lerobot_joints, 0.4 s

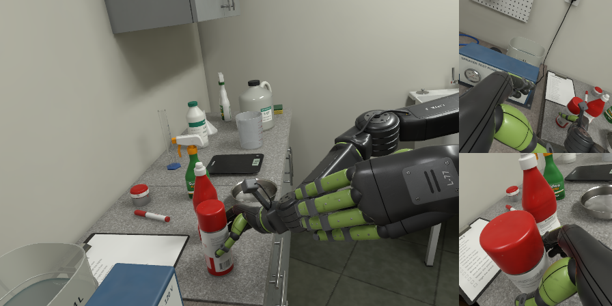R joints 83 -8 -104 47 -148 75 -18, 717 19 954, 74 25 -63, 32 -95 -1, 81, tips 15 1 125, 21 101 126, 4 93 125, -12 92 122, -28 96 107. L joints 55 67 -15 129 70 -76 97, 462 236 1214, 41 -72 -56, -88 -48 -2, 96, tips 15 12 123, 21 -106 124, 4 -106 125, -13 -107 122, -28 -104 102. Torso joints 418. Camera 500 604 1428, 25 -89 -39, -97 -21 -13
{"right_j1.pos": 83.4, "right_j2.pos": -7.6, "right_j3.pos": -103.6, "right_j4.pos": 47.1, "right_j5.pos": -148.2, "right_j6.pos": 74.7, "right_j7.pos": -17.9, "right_grip.pos": 84, "right_thumb_x.pos": 15.3, "right_thumb_y.pos": 1.1, "right_thumb_z.pos": 124.6, "right_index_x.pos": 20.7, "right_index_y.pos": 100.8, "right_index_z.pos": 125.8, "right_middle_x.pos": 4.1, "right_middle_y.pos": 92.5, "right_middle_z.pos": 125.2, "right_ring_x.pos": -12.3, "right_ring_y.pos": 92.5, "right_ring_z.pos": 121.6, "right_little_x.pos": -28.2, "right_little_y.pos": 96.3, "right_little_z.pos": 106.5, "left_j1.pos": 54.6, "left_j2.pos": 67.2, "left_j3.pos": -15.2, "left_j4.pos": 128.7, "left_j5.pos": 70.3, "left_j6.pos": -76.0, "left_j7.pos": 97.4, "left_grip.pos": 100, "left_thumb_x.pos": 15.0, "left_thumb_y.pos": 12.0, "left_thumb_z.pos": 123.1, "left_index_x.pos": 21.1, "left_index_y.pos": -105.6, "left_index_z.pos": 124.2, "left_middle_x.pos": 4.0, "left_middle_y.pos": -106.2, "left_middle_z.pos": 125.3, "left_ring_x.pos": -12.6, "left_ring_y.pos": -106.9, "left_ring_z.pos": 121.5, "left_little_x.pos": -28.2, "left_little_y.pos": -104.4, "left_little_z.pos": 102.2, "t1.pos": 418.0}

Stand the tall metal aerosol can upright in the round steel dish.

{"right_j1.pos": 83.4, "right_j2.pos": -7.6, "right_j3.pos": -103.6, "right_j4.pos": 47.1, "right_j5.pos": -148.2, "right_j6.pos": 74.7, "right_j7.pos": -17.9, "right_grip.pos": 76, "right_thumb_x.pos": 15.3, "right_thumb_y.pos": 7.2, "right_thumb_z.pos": 124.6, "right_index_x.pos": 20.6, "right_index_y.pos": 103.7, "right_index_z.pos": 125.3, "right_middle_x.pos": 4.1, "right_middle_y.pos": 84.6, "right_middle_z.pos": 125.2, "right_ring_x.pos": -12.3, "right_ring_y.pos": 84.5, "right_ring_z.pos": 121.6, "right_little_x.pos": -28.2, "right_little_y.pos": 99.3, "right_little_z.pos": 105.0, "left_j1.pos": 54.6, "left_j2.pos": 67.2, "left_j3.pos": -15.2, "left_j4.pos": 128.7, "left_j5.pos": 70.3, "left_j6.pos": -76.0, "left_j7.pos": 97.4, "left_grip.pos": 100, "left_thumb_x.pos": 15.0, "left_thumb_y.pos": 12.0, "left_thumb_z.pos": 123.1, "left_index_x.pos": 21.1, "left_index_y.pos": -105.6, "left_index_z.pos": 124.2, "left_middle_x.pos": 4.0, "left_middle_y.pos": -106.2, "left_middle_z.pos": 125.3, "left_ring_x.pos": -12.6, "left_ring_y.pos": -106.9, "left_ring_z.pos": 121.5, "left_little_x.pos": -28.2, "left_little_y.pos": -104.4, "left_little_z.pos": 102.2, "t1.pos": 418.0}
